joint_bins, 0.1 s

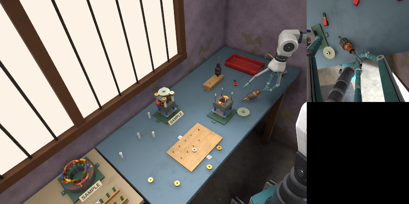R joints 90 60 -88 112 -90 79 -14, 473 -173 93, 7 16 -98, -40 -90 -18, 76, tips 0 -122 188, 5 3 199, -5 3 199. Torso joints 312. Base. Camera -256 657 1004, 72 -16 -68, -35 -92 -15

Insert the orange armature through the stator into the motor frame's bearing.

130 123 129 126 129 132 131 89 128 128 128 128 128 128 128 128 128 128 128 128 128
